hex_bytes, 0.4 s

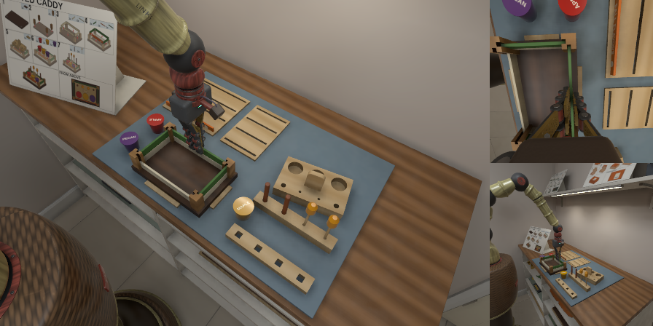R -108 619 536, 0 100 0, 59 0 81, 5. Base. Camera 695, 2 79 61, 100 -3 0

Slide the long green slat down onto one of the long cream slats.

802801805800800800DFC800800800
